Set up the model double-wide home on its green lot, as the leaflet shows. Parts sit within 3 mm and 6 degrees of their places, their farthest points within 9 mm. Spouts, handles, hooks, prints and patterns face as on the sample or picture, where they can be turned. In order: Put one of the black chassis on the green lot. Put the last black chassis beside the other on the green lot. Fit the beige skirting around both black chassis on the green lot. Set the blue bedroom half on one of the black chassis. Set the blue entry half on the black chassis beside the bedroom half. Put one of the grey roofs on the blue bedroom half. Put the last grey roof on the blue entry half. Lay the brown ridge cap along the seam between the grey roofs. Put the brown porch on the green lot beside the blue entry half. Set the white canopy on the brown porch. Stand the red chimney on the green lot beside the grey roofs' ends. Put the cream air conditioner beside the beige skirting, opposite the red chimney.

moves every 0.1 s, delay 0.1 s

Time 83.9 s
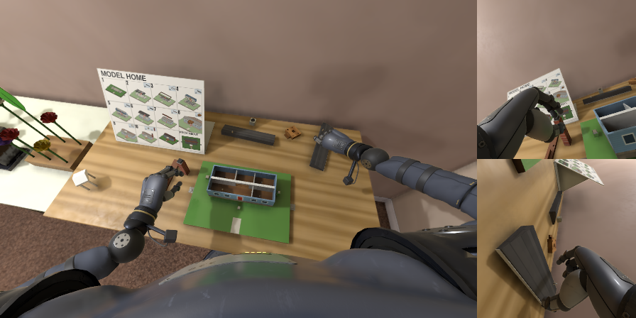C560 R592656360522571568410487542049t515503624i515591626m506544574r490540566l479539560e629579258 L448633307529572563505564423015t515468625i524438626m506438626r490460566l479461559e374592211

L480497505503500496500
L490498503
hold
L500500500500499500500
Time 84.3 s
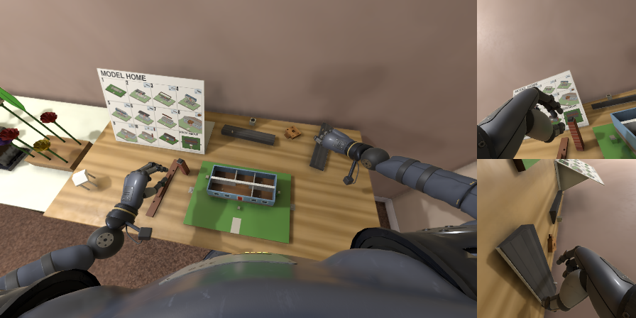C560 R592656360522570568410487542049t515503624i515591626m506544574r490540566l479539560e629579258 L438631309535567565509567426015t515468625i524438626m506438626r490460566l479461559e369584210

R500500500
hold
R500501500
R500505500
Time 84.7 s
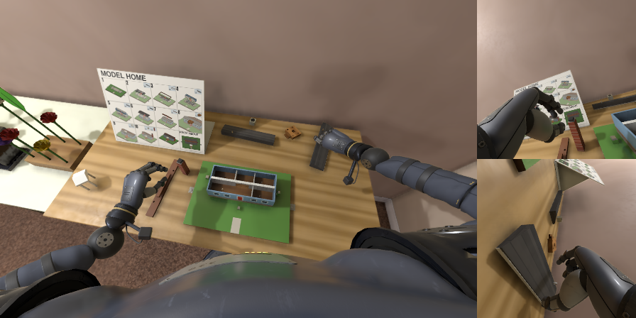C560 R592656360522570568410487542049t515503624i515591626m506544574r490540566l479539560e629579258 L438631309534567566509567426015t515468625i524438626m506438626r490460566l479461559e369584210

R501510500
R501515500
R501517501
R500514501
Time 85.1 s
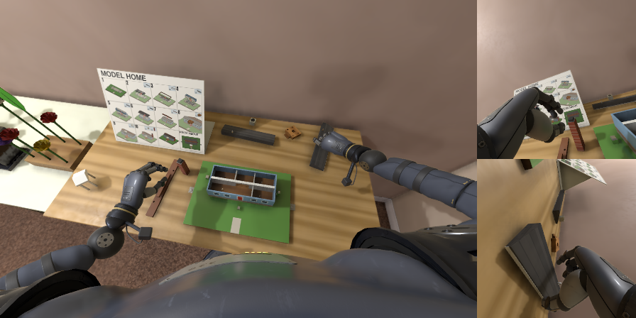C560 R593661360522570568410487542049t515503624i515591626m506544574r490540566l479539560e628580260 L438631309534567566509567426015t515468625i524438626m506438626r490460566l479461559e370584210

R500510500
hold
hold
hold
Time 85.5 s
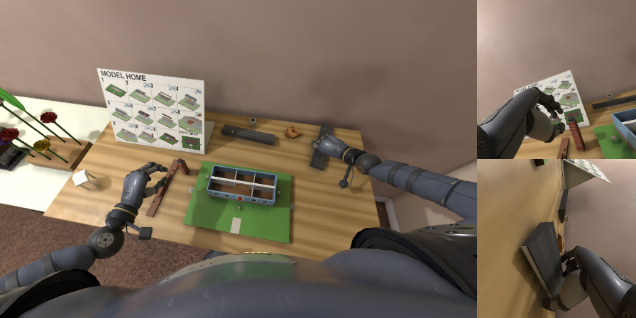C560 R593665360522570568410487542048t514503624i515591626m506544574r490540566l479539560e626582262 L438631309534567566509567426015t515468625i524438626m506438626r490460566l479461559e370584210

Rt501504500i500496500
hold
Rt501504500
Rt501504500i500496500
